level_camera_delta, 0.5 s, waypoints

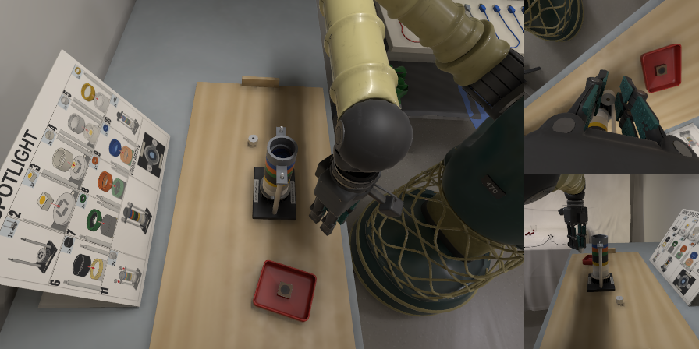R 149 514 227, 1 100 -1, -79 0 -62, 23. Camera 655, 4 85 52, 100 -5 0

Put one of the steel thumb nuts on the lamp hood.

R440401539500459501491
